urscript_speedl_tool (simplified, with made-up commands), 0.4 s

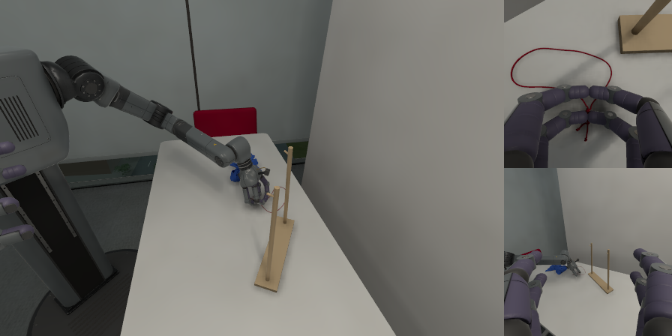R -345 214 264, 76 7 65, 65 1 -76, 151, tips 22 -87 176, 22 87 176, -22 87 176, -22 -87 176. L 55 691 769, 39 91 -16, -38 0 -93, 0, tips 22 9 157, 22 -7 157, -22 -9 156, -22 9 156. Camera 699, 1 56 83, 100 -2 0

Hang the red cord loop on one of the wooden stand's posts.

right: speedl(in_tool([0.000, 0.000, 0.000, 0.00, 0.00, 0.00]), a=5)
right: rq_move(0)
right: set_thumb([0.000, 0.000, 0.000])
right: set_index([0.000, 0.000, 0.000])
right: set_middle([0.000, 0.000, 0.000])
right: set_ring([0.000, 0.000, 0.000])
left: speedl(in_tool([0.028, 0.000, -0.062, 0.00, 0.00, 0.00]), a=5)
left: rq_move(255)
left: set_thumb([0.000, -0.012, -0.001])
left: set_index([0.000, 0.007, -0.002])
left: set_middle([0.000, -0.005, 0.001])
left: set_ring([0.000, 0.004, 0.001])
